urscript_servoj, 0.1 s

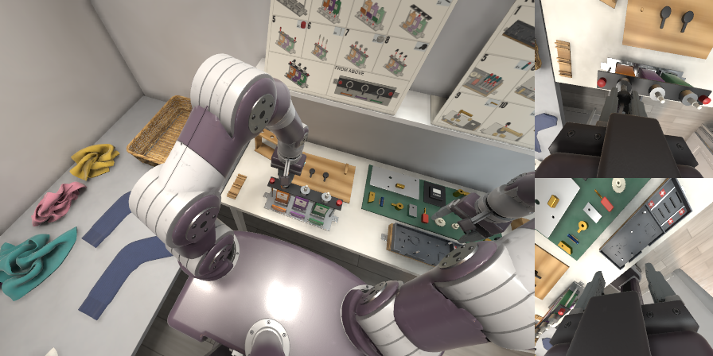R joints 33 26 7 110 1 36 -2, 375 -394 216, 0 1 -100, -53 -85 -1, 74. L joints -16 5 40 103 -1 30 17, 376 101 193, 3 0 -100, 0 -100 0, 23. Torso joints 759. Base. Camera 3 23 819, 47 19 -86, 36 -93 0
servoj([0.5806, 0.4606, 0.1259, 1.9223, 0.0126, 0.6324, -0.0272]) # right
rq_move(55) # right
servoj([-0.2783, 0.0816, 0.7028, 1.8042, -0.0242, 0.5253, 0.3012]) # left
rq_move(193) # left
set_torso([0.759])
set_base([0.000, 0.000, 0.0000])

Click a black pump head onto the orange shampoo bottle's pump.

servoj([0.5798, 0.4617, 0.1252, 1.9204, 0.0121, 0.6344, -0.0260]) # right
servoj([-0.2788, 0.0890, 0.7077, 1.8017, -0.0224, 0.5176, 0.3001]) # left
rq_move(222) # left
set_base([0.000, 0.000, 0.0001])
